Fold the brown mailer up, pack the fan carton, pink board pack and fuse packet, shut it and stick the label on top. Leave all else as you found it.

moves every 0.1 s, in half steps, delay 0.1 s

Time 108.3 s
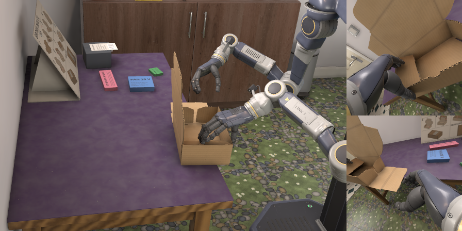C530 R554707660511564424401500485060t515509624i521584625m504584626r487585621l472587609e639704675 L553699559472595488594530516094t515508624i521399626m504398625r488397621l472400605e633674502

R513566484500506500500
R513556478
R510538471 Lm500502501
R507516465502502500500
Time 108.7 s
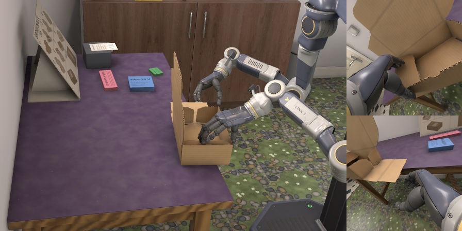C530 R556721657508564423401500489060t515509624i521584625m504584626r487585621l472587609e645706666 L553699559472595488594530516094t515508624i521399626m504398625r488398621l472400605e633674502

R506496460
R505480466 Lr499511503
R503466476 Lm499502500
R501456484500496502500
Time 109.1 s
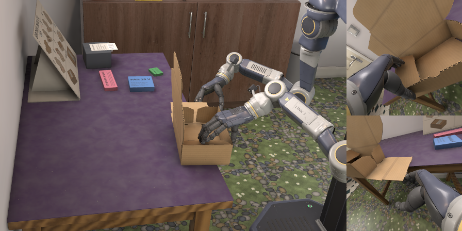C530 R558721649508564424401500490060t515509624i521584625m504584626r487585621l472587609e647707661 L553699559472595488594530516094t515508624i521399626m504398626r487397622l472400605e633674502

R500454490501492506500
R500456492501488515500
R498458491501482523500 Lm500503501r501511502
R498462491502476527500
